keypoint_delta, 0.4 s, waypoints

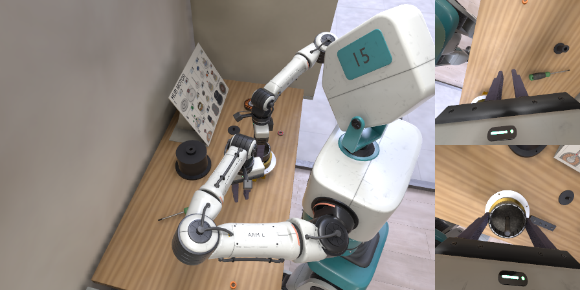R 124 928 782, 0 100 0, -1 0 100, 100. L 45 891 548, 0 100 0, -96 0 -27, 25. Base. Camera 1052, -3 75 66, 100 4 0

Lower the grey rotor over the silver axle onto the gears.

R499501500502500488502500512 L501500500 B500500500
